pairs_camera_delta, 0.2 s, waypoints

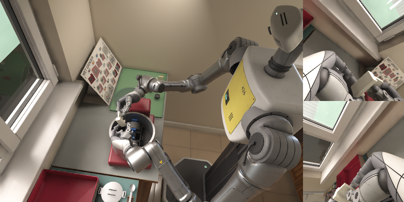R -147 67 965, -12 75 -65, -90 20 39, 0, tips 17 42 134, 18 58 136, 7 49 68, -11 47 60. L -137 119 951, 9 -61 79, 92 -24 -30, 22, tips 14 -24 134, 17 -77 135, 7 -47 80, -11 -44 71. Base. Camera 1101, 8 -65 -76

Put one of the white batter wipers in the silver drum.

R: position x=+0 y=+0 z=+0 thumb thumb_x=+1 thumb_y=+22 thumb_z=-9 index index_x=+4 index_y=-23 index_z=-10 middle middle_x=+0 middle_y=+0 middle_z=+0 ring ring_x=+0 ring_y=+0 ring_z=+0 | L: position x=+0 y=+0 z=+0 rotation rx=+0.1 ry=+0.0 rz=+0.0 grip=-4 thumb thumb_x=+0 thumb_y=-3 thumb_z=+1 index index_x=+0 index_y=+5 index_z=+0 middle middle_x=+0 middle_y=+0 middle_z=-1 ring ring_x=+0 ring_y=+0 ring_z=+0 | base forward=+0 left=+0 turn_left=+0.0
